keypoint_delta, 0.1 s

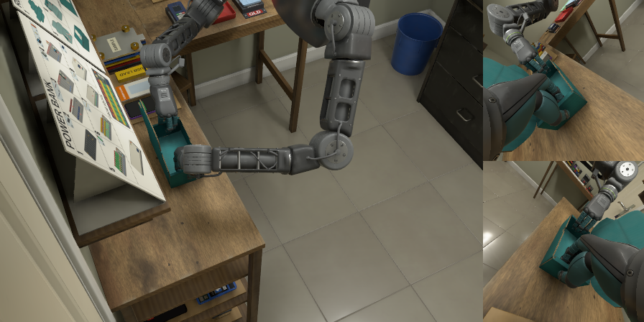R -228 1267 1102, -14 99 -5, 35 0 -94, 4, tips 15 40 121, 23 59 125, 7 59 124, -10 43 56. L -151 1269 912, -14 99 -5, 28 0 -96, 4, tips 15 -39 123, 20 -59 125, 4 -58 125, -13 -56 121. Base. Camera 2110, 0 80 60, 100 0 0

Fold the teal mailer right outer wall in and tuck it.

R499501500504500497501500505t504520491i498488495m498487494r500500500 L500501499499501505501501496t498479491i500518492m501505498r501506497 B500500500
